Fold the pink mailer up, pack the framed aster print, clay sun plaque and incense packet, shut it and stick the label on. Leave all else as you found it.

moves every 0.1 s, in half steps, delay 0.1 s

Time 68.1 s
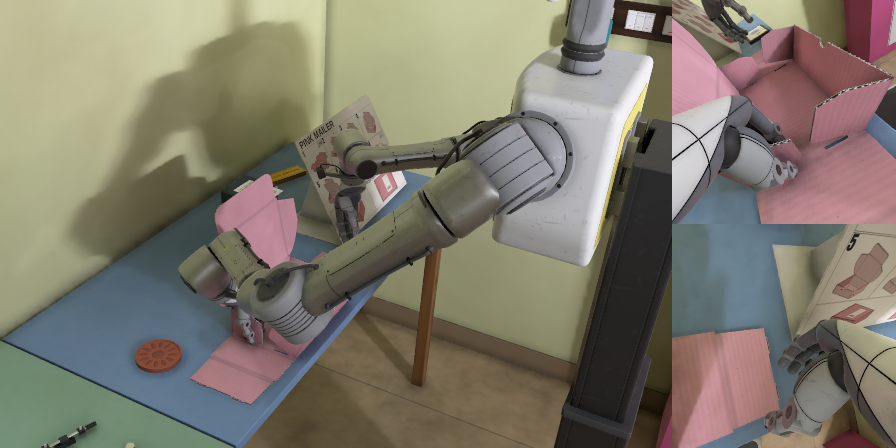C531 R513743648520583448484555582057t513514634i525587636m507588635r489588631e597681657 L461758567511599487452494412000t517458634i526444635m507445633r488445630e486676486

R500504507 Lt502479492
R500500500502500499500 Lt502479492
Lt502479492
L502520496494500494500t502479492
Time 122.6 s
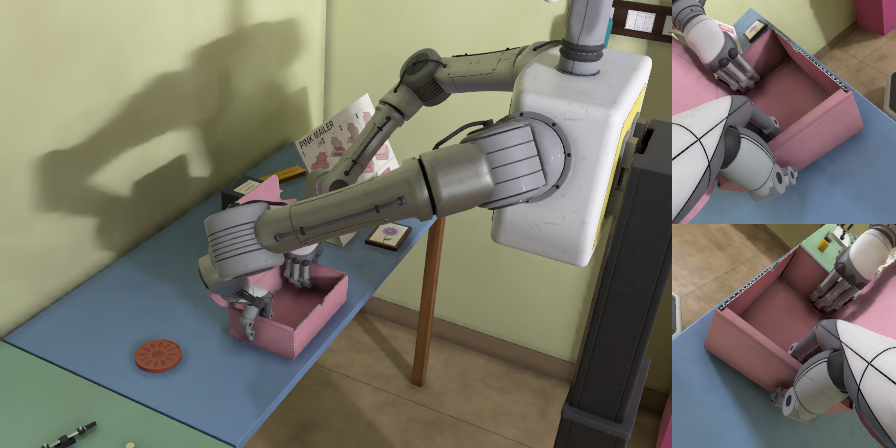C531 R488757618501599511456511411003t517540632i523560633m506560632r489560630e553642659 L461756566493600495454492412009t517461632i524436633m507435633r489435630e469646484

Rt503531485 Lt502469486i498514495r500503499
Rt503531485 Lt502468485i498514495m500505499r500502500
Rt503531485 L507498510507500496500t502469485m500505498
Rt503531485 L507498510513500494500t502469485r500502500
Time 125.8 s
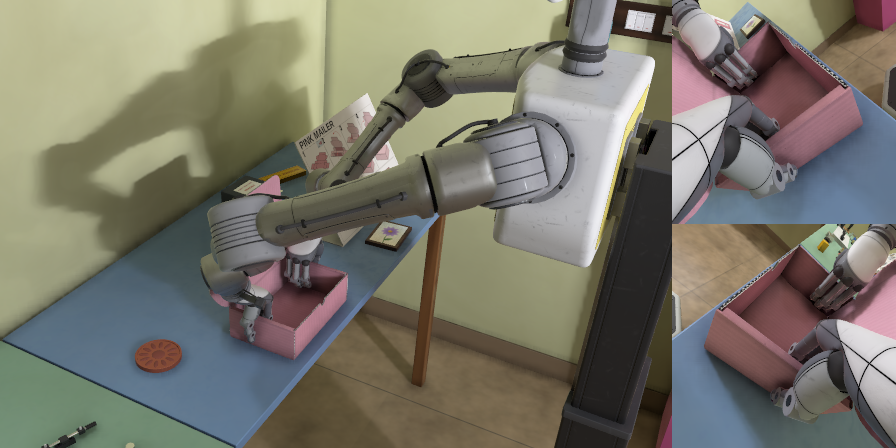C531 R488757619501599511456510411003t517540632i523560633m506560632r489560630e553643659 L461756565491599493454490412003t517459632i524440632m506439632r489440630e468645487

R504518499t504535482i499484493m500493498 L504520502t504464481i498515494m500505498
R504510499t504535482m500493497 L504512502t504465482
R504508499t502518493i499492497m500497499r500498499 L504510502t502482493i500507497m500502499r500501500
Rt500499500i499500500m500500499r500500499 Lt500501500i501500500m500501500r500501500
Rm500501500r500501500 Lm500499500r500499500
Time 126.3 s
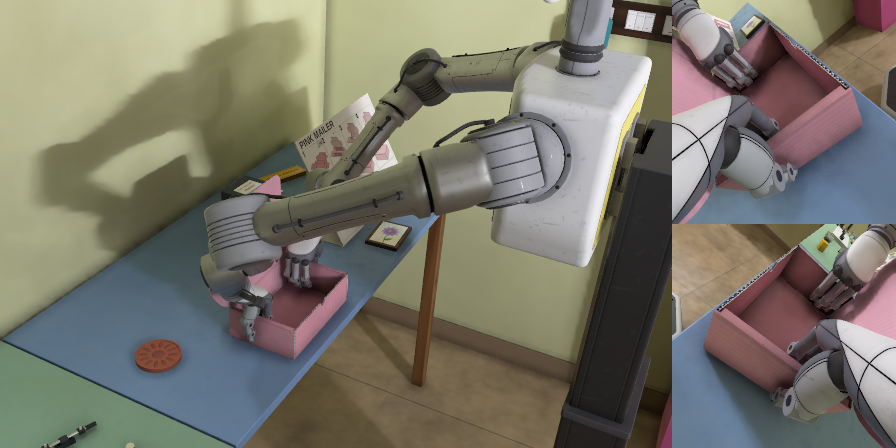C531 R488757619501599511456511411004t517540632i525560633m506561633r489561630e553642659 L461756565492599492454489412004t517460632i524440632m506439632r489439630e468645486

Ri499501500 L503510501i500499500
Rt500500499m500501500r500501500 Lt500499499i500499500m500498500r500498500
Rt500499500i499501500m500502500r500502500 Lt500500499i500498500m500498500r500498500
Rt499494500i500506500m500506500r500506500 Lt499505500i500494501m500494501r500494500
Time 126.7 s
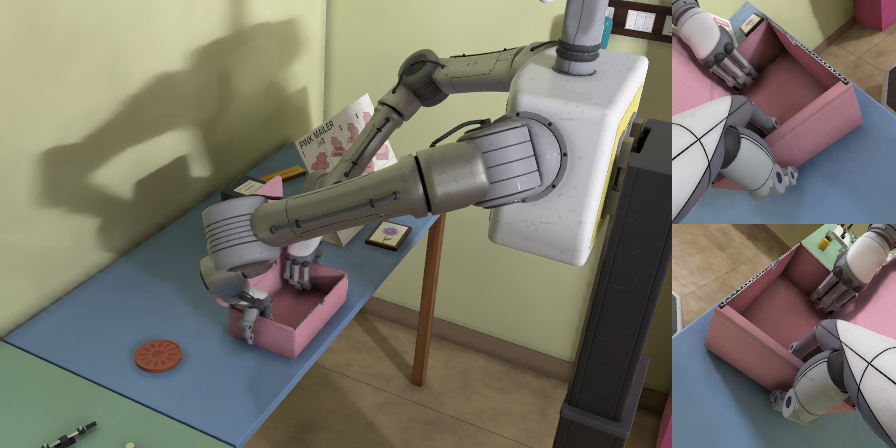C531 R488758619502599511456511411008t517538632i524562633m506562633r489562630e553642659 L461758566492599492454489412008t517462633i524438633m506438632r489438630e468645487

Rt498489501i500513501m500510501r500512501 Lt498511501i500487502m500491502r500489501
R503498498t498491501i501514501m500509502 Li501487502m500491502r500490501
Rt499495501i501507501m500506502r500507501 Lt499506501i501493501r500493501
Rt500498501i501502501 Li501495501m501497501
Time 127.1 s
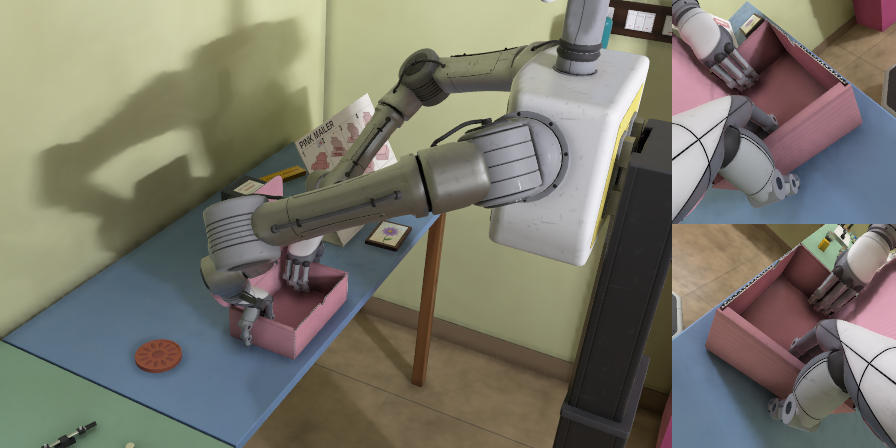C531 R488758619502599511456511411029t515528633i524575634m506572634r489573631e553642659 L461758566492599492454489412028t515472633i524427634m506428634r489427631e468645487

Li501496502
R503472498500502500500i501501502e496474505 L503472501500498500500i501495502m500499501
R503428498500506500500i501501501e488430515 L503428501500496500500
R503398501499510503500i500499500e490400521 L502396496500494500500i500500499
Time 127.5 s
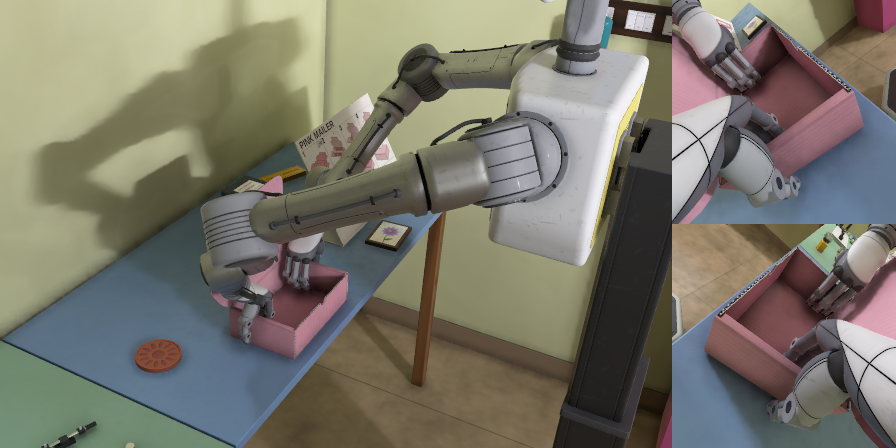C531 R488753619502599511455511412032t515527634i525576636m506574635r489575631e553639660 L461753566492599492455490411033t515473634i525422636m506426635r489425631e468643486

R508392502499512503500i500499499m500501500e496396519 L502390489502492499500t500501501i499502500m500499500r500499500
R520412516498518501500t499496500i500503499m500505500r500504500e518424527 L496412465502484499500t499504501i499499500m500495500r500495500
R534442533498528501500t499493500i500507500m500508500r500508500e566480552 L487444430503474501500t499507500i500494500m500492500r500492500
R548472543497536502500t498490500i500510500m500510500r500510500 L482474404504470499500t498510500i500491500m500490500r500490500
